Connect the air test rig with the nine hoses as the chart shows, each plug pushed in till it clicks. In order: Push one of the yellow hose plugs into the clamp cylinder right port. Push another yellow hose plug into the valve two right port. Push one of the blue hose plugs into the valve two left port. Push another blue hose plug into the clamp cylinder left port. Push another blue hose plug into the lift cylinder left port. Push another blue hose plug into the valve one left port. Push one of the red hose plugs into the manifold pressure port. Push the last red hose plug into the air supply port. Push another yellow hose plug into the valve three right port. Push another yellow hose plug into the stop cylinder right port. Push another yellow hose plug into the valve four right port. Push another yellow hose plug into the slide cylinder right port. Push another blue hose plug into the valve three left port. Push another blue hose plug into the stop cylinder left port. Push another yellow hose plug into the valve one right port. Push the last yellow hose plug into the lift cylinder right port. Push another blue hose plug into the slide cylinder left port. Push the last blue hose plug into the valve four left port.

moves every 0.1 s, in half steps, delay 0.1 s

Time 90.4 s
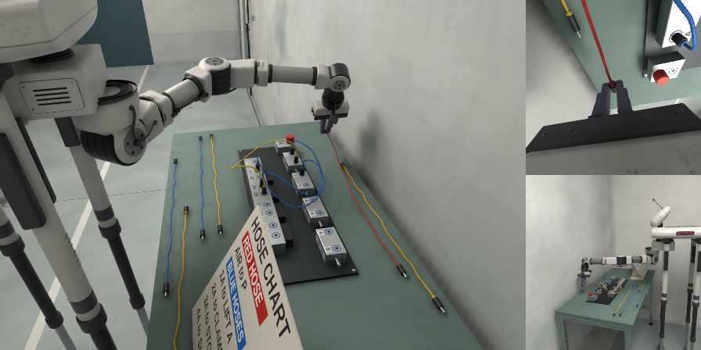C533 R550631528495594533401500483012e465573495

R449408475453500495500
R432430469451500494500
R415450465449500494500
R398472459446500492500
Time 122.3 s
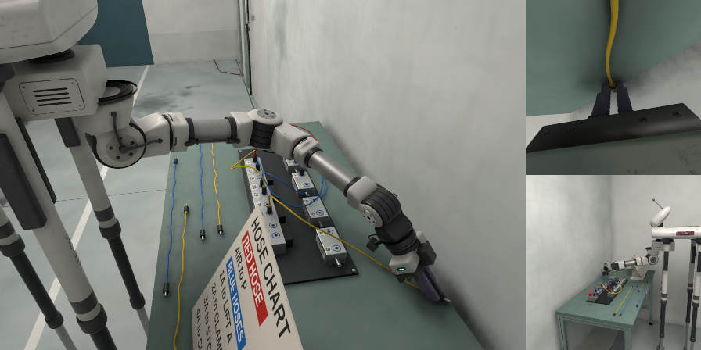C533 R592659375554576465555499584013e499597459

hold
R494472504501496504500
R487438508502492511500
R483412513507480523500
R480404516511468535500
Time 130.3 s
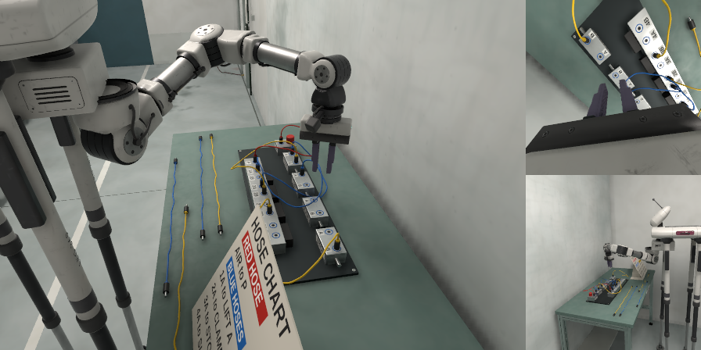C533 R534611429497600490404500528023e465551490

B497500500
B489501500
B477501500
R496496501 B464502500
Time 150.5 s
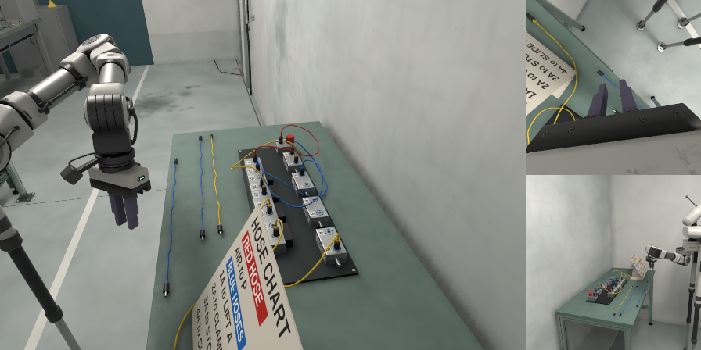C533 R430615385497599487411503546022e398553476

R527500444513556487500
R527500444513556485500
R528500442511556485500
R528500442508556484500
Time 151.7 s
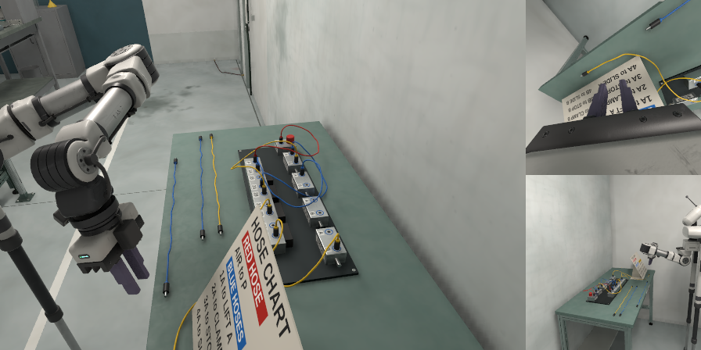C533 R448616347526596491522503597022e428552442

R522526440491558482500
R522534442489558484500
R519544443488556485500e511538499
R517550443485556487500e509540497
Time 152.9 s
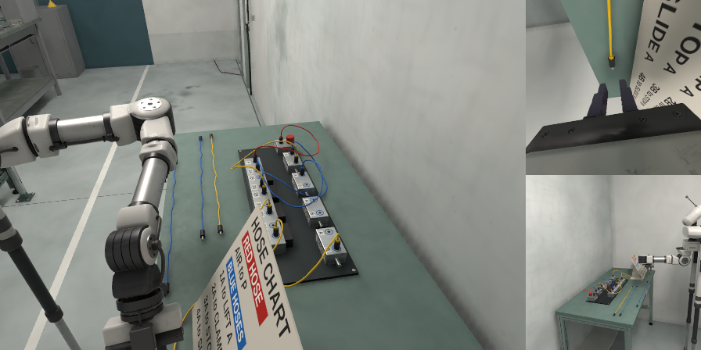C533 R458644317516582445596500528022e435580437

R500500500500500500500
hold
R502514501
R504542499
R507558498
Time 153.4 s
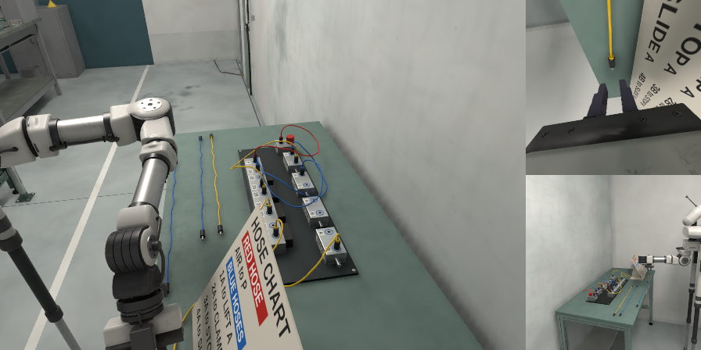C533 R458645317516582445596500528022e435581437

R505556497
R503544499
R501532498
R502518501
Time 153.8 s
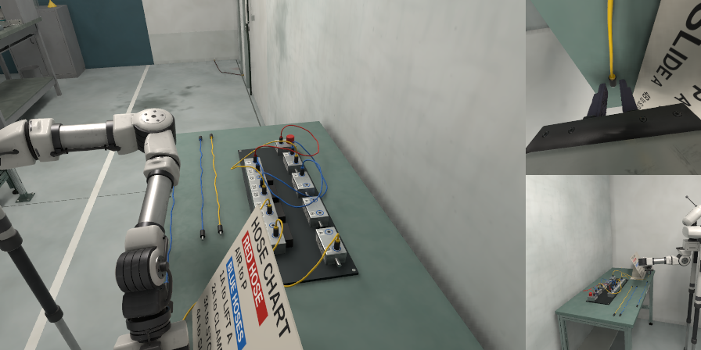C533 R459656316516582445596500528022e436587435

R500508500
R500502500
R500502500500500500478
hold
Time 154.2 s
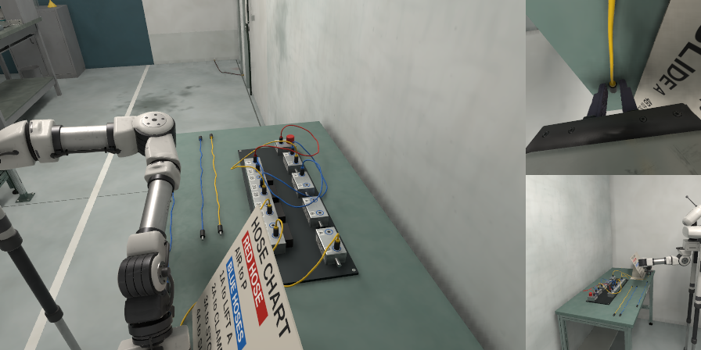C533 R459659316516582445596500528022e436588435

hold
hold
hold
hold
hold
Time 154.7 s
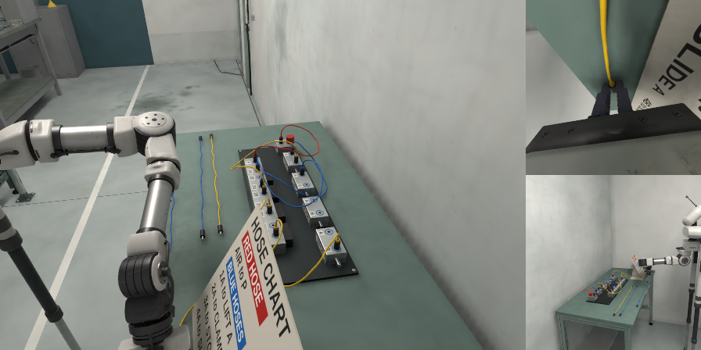C533 R459659317516582445596500529013e435588435

hold
R495468509501496503500
R492434523505490504500
R488408540511474506500e494436525
R484398554515460511500
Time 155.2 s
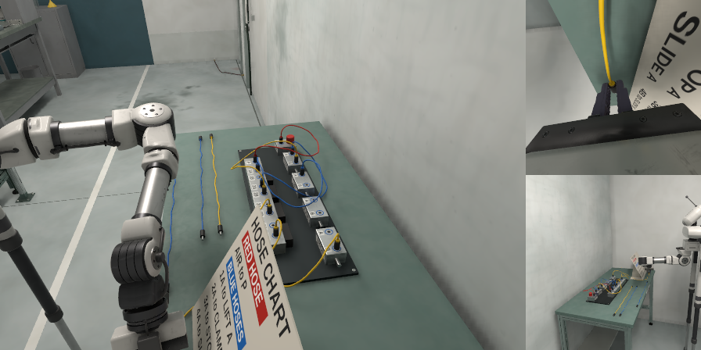C533 R458650320518583448594501534013e435584437

R484394560519454513500
R483396562521452513500
R480398565518450515500
R477406568518450516500
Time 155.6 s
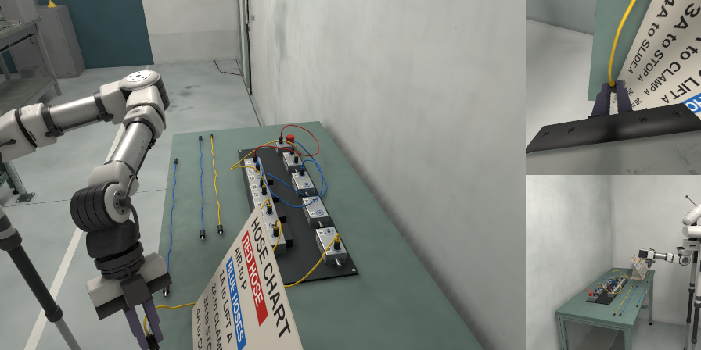C533 R455627333525591467577502564013e432566441

R473424575517450518500
R469444585514448522500
R464466593511448523500e466488550
R462482601509446524500e467516561
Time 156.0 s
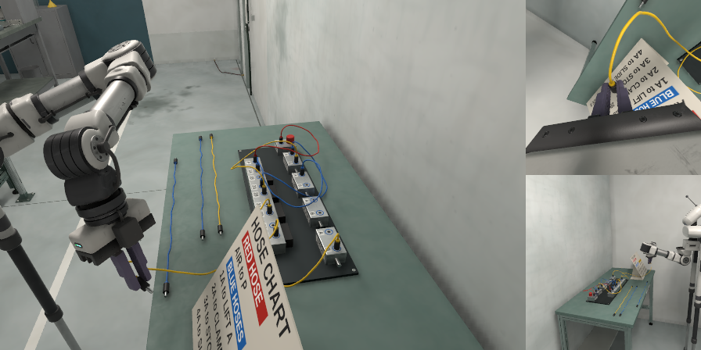C533 R448612349521597485547503588013e426551446

R458494606506446525500
R457498608506446527500
R463500604506446527500
R473502599504446527500
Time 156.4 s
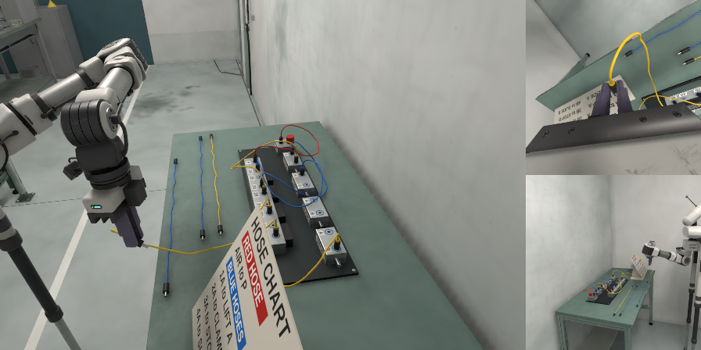C533 R439610372507600495508504600013e416552461

R493502589500446525500
R515500581497446527500
R542500569494446525500
R563500557490446522500
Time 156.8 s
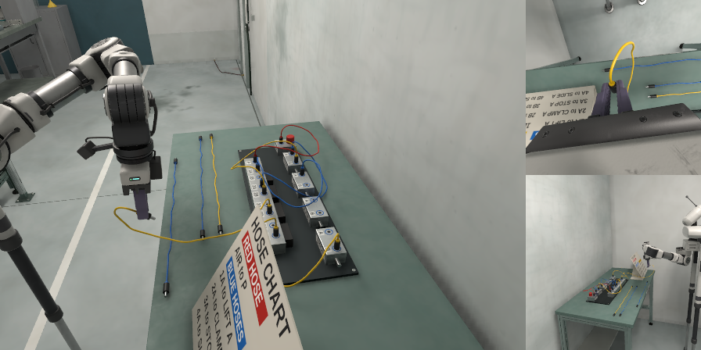C533 R439610390490599493468503595013e404554473

R581498548489446521500
R593498544487446521500
R599500544485446518500
R600498542484446516500
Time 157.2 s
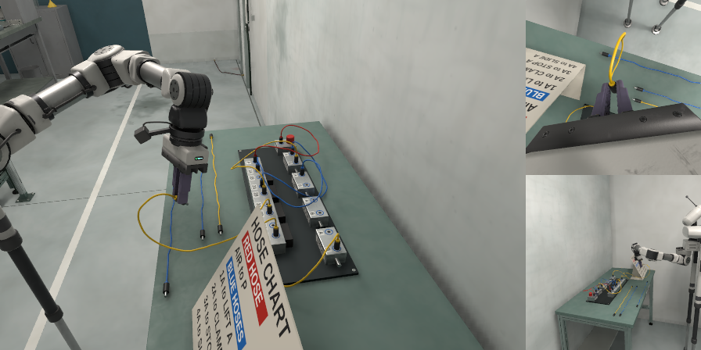C533 R457610401480595478433503574013e403559476

R600498540480446514500
R602498541479446512500e518522491
R604498541478446509500
R607496540477446505500
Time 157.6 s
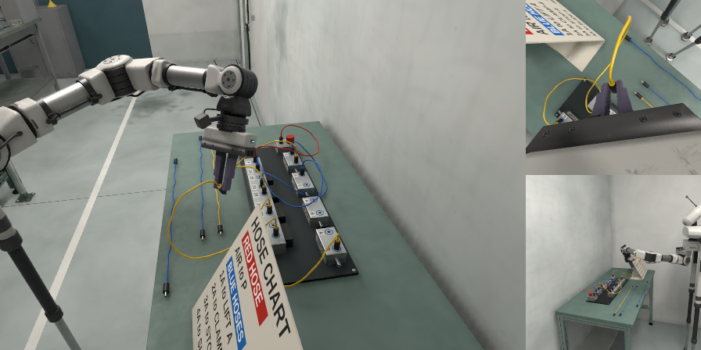C533 R478610410482588456409502541013e407565474

R607496540476446502500
R609496541476446502500
R609500541476446502500
R607506540477446501500
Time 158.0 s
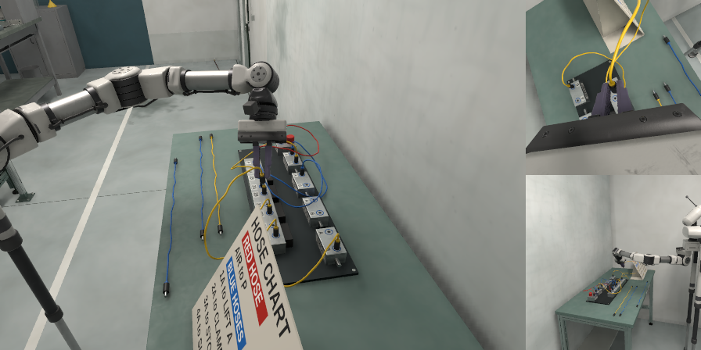C533 R501609420501578438400502502013e411571471

R602522541475446498500
R597542539477448494500
R591564537477448492500
R583580534480450491500
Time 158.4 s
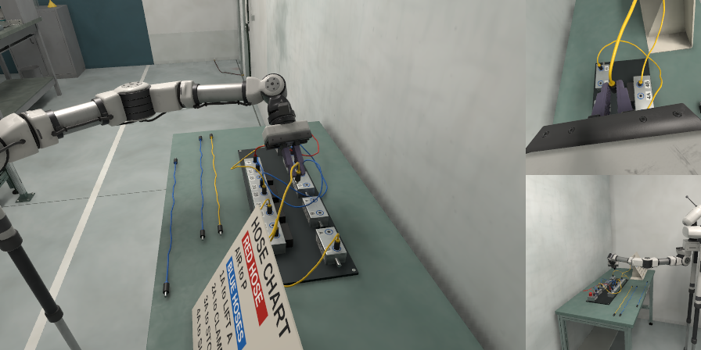C533 R522616429527567431407500464013e416580467

R572586531482454490500
R557582524487462489500
R533570513494478494500
R512554502499492497500
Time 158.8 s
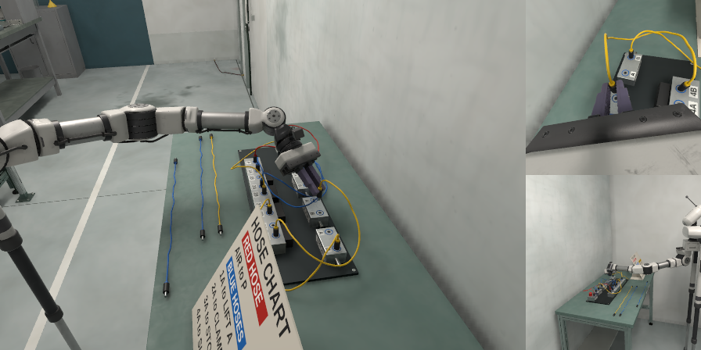C533 R535634435551556435422499438013e416594466

R503530499
hold
hold
hold
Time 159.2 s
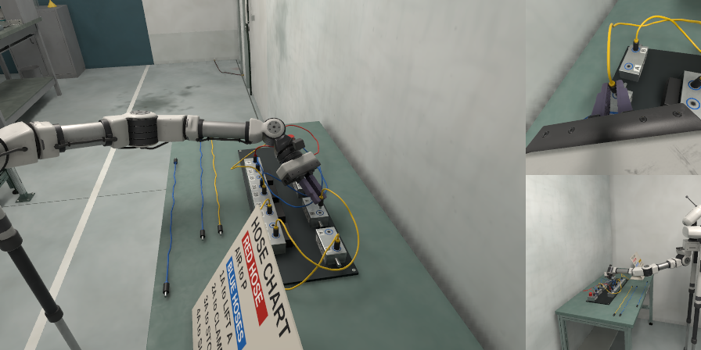C533 R536639435553556436423500436013e416598465

R501500498
hold
hold
hold
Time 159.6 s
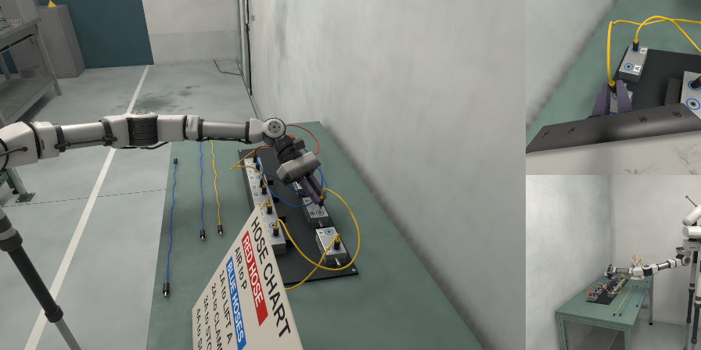C533 R536639435553556436423500436013e416598465

hold
R500510500
R500518500
R500518500
R500514500
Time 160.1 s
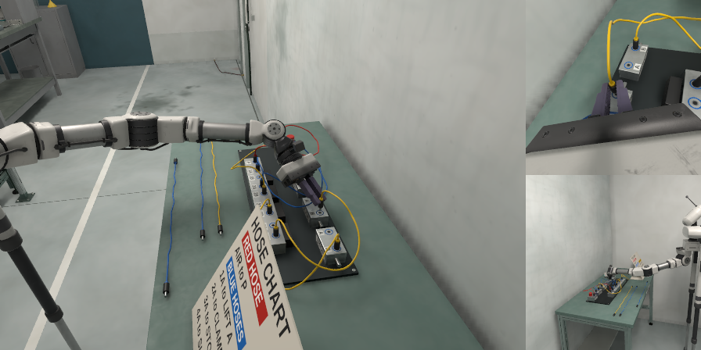C533 R536641435553556436423500437013e416599464

R500514500
R500514500
hold
hold
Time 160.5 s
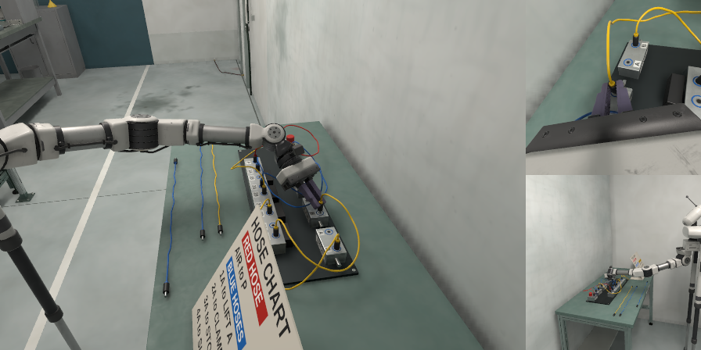C533 R536644435553556436423500437013e416601464

hold
R500516500
R500524500
R500528500
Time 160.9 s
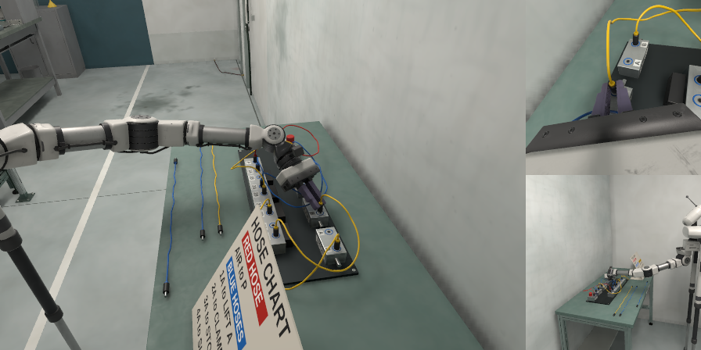C533 R536644435553555436423500437013e416601463

R500532500
hold
hold
R500510500
